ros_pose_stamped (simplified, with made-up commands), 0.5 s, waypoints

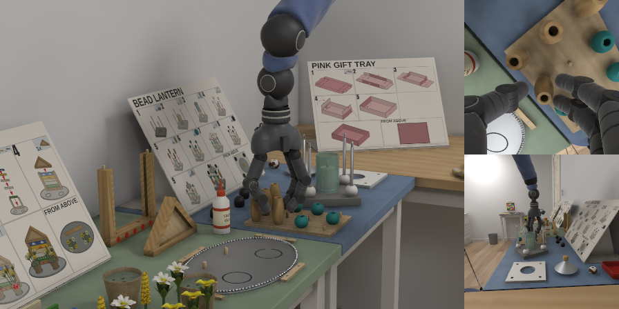R 651 -402 57, 0 0 -100, -92 -38 0, 32, tips 0 -28 177, 15 26 178, -15 26 178. Base. Camera 729 1198 538, 1 -97 -23, -100 -1 -2
pose: {position: {x: 0.6510, y: -0.4023, z: 0.0572}, orientation: {x: 0.832, y: -0.555, z: -0.002, w: 0.000}}
gripper: {position: 0.0318}
thumb: {thumb_x: 0.0000, thumb_y: -0.0279, thumb_z: 0.1767}
index: {index_x: 0.0152, index_y: 0.0264, index_z: 0.1779}
middle: {middle_x: -0.0152, middle_y: 0.0263, middle_z: 0.1779}
base: {forward: 0.0000, left: 0.0000, turn_left: 0.000}

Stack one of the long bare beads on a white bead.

pose: {position: {x: 0.6506, y: -0.4022, z: 0.0540}, orientation: {x: 0.832, y: -0.555, z: -0.002, w: 0.000}}
gripper: {position: 0.0220}
thumb: {thumb_x: 0.0000, thumb_y: -0.0229, thumb_z: 0.1767}
index: {index_x: 0.0152, index_y: 0.0214, index_z: 0.1779}
middle: {middle_x: -0.0152, middle_y: 0.0213, middle_z: 0.1779}
base: {forward: -0.0001, left: 0.0000, turn_left: 0.000}
